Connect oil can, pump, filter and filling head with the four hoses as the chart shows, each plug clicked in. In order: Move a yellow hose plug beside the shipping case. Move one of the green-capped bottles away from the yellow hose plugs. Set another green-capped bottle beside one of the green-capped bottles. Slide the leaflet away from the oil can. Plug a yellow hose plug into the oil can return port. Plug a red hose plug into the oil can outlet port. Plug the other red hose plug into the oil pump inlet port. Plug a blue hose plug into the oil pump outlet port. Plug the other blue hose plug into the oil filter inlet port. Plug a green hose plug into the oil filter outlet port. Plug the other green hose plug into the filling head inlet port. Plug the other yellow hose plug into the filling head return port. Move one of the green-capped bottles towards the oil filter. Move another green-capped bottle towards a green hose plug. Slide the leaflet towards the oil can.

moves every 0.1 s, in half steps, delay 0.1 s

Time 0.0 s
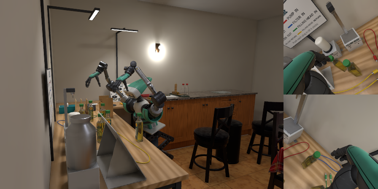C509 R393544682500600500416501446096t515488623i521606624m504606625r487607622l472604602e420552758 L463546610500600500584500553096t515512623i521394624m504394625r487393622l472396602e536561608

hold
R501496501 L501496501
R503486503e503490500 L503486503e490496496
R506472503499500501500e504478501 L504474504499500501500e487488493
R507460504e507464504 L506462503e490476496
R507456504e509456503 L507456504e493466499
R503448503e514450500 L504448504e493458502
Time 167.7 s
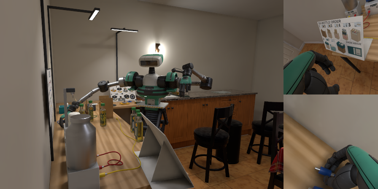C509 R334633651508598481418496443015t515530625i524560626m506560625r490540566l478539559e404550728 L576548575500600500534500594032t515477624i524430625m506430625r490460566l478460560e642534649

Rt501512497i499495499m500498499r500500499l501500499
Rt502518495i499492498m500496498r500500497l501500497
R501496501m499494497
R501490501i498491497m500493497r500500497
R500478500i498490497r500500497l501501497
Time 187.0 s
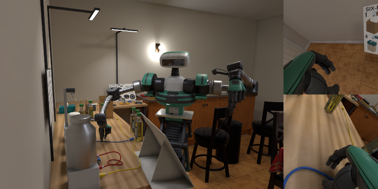C509 R433631576496600505513496599031t515524624i524570625m506570625r490540566l479539559e446555625 L617548483500600500533500594032t515477624i524430625m506430625r490460566l478460560e683534559

R500514500
hold
hold
Rt499501500i500497500m500498500
Rt499504500i500495500m500495500
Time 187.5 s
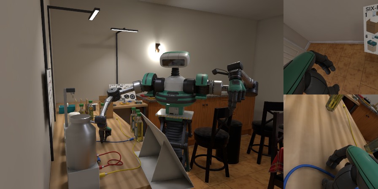C509 R433633576495600505513496599030t516524624i524569625m506570625r490540566l479539559e446556624 L617548483500600500533500594032t515477624i524430625m506430625r490460566l478460560e683534559

hold
Ri500495500m500495500
Rt500504500i500495500m500495500
Rt500504500i500495500m500495500
Rt500504500i500495500m500495500
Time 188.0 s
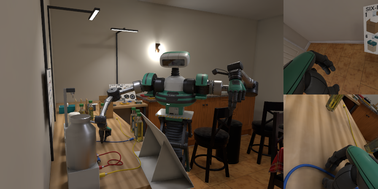C509 R433633576495600504513496599020t515527624i524561625m506562625r490540566l479539559e446556624 L617548483500600500533500594032t515477624i524430625m506430625r490460566l478460560e683534559

Rt500505500i500495500m500495500
Rt499505500i500495500m500495500
Rt499506500i500494500m500495500
Rt499506500i500494500m500495500
Rt500507500i500494500m500495500
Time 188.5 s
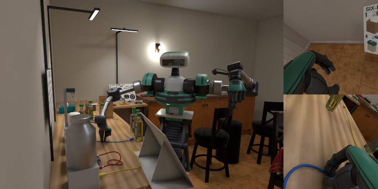C509 R433633576495600504513496599008t515531625i524554626m506554625r490540566l479539559e446556624 L617548483500600500533500594032t515477624i524430625m506430625r490460566l478460560e683534559

Rt500508499i500494499m500495500
Rt500508499i500495499m500495500
R499504504t500507500m500495500
R495502514501502499500t500508499
R491500527501506499500
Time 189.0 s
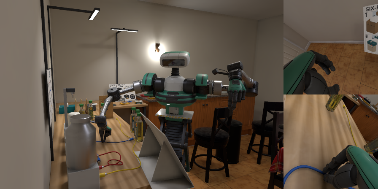C509 R433633577495600505513496599000t515535626i524548625m507549627r490540566l479539559e446555625 L617548483500600500533500594032t515477624i524430625m506430625r490460566l478460560e683534559

R487500540500508500500t500513496i498496498m499494497r500500499
R484498546500508500500t501520493i497493497m499491495r500500497l500500497
R482496554500510500500t502526490i496491496m498488493
R480494561500512500500r500500497l501500497
R480492564500514500500i498494497r500500497l501501498
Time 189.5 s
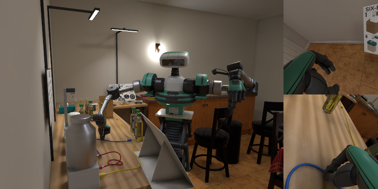C509 R429632589496600505521496598000t516537626i521544623m508548626r490540563l479539557e444552635 L617548483500600500533500594032t515477624i524430625m506430625r490460566l478460560e682534558

R480492564500514500500l501501498
R480494564501514499500r500500497l500500498
R485494565501516499500r500500497l500500498
R490494568500520500500l500500498
R496494568500524500500r500501497l500501498
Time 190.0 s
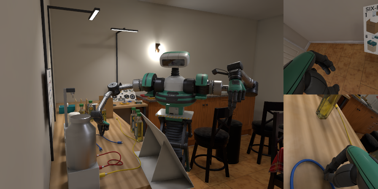C509 R425631605497600506534496594000t515537626i522544624m508547626r490540559l479540553e444545647 L617548483500600500533500594032t515477624i524430625m506430625r490460566l478460560e683534559

R505496568500528500500l500501498
R512496566500530500500
R516498565501534499500r500501499l500501499
R519498565501536499500l500501499
R524498562500536500500r500501499
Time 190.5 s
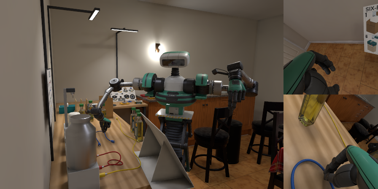C509 R429630624498600507561496579000t515537626i522544624m508548626r490541557l478542551e446538658 L617548483500600500533500594032t515477624i524430625m506430625r490460566l478460560e683534559

R530498556500538500500r499501499
R538498544499540499500r499502499
R543498536499540499500
R550500528500540500500
R553500523501540499500
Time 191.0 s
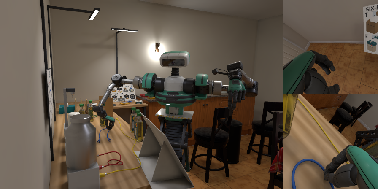C509 R440630634500600507584496554000t515537626i522544624m508548626r490543556l478542551e450529667 L617548483500600500533500594032t515477624i524430625m506430625r490460566l478460560e683534558

R556500517500540497500
R554502516499538499500e518478528
R556502514500538500500e519480529
R553500514500536500500e519480526
R534500510499524499500
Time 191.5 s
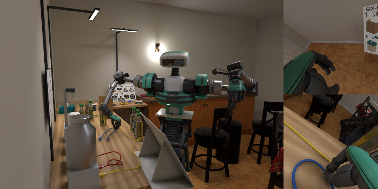C509 R452630637503600507596496526000t515537626i522544624m508548626r490543556l478542551e455523674 L617548483500600500533500594032t515477624i524430625m506430625r490460566l478460560e683534559

R513500504
hold
R499500499500500500500
hold
hold
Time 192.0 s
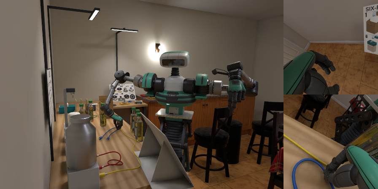C509 R454630638503600506597496522000t515537626i522544624m508548626r490543556l478542551e455523675 L617548483500600500533500594032t515477624i524430625m506430625r490460566l478460560e683534559

hold
Rt502520492i499496498m498493495r500500501l500499501
Rt501506496i502509502m499505498r500498504l500500503
Rt500491498i502520502m499518499r500497508l501498507
Rt500484500i501521502m499520500r500498505l501498507
